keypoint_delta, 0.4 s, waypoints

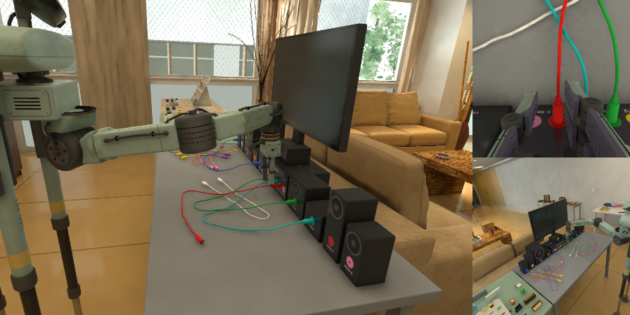R 139 403 994, 6 100 1, -21 0 98, 29. Base. Camera 487, 1 32 95, 100 -4 0

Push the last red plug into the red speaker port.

R446493443497501492516500505 B500500500
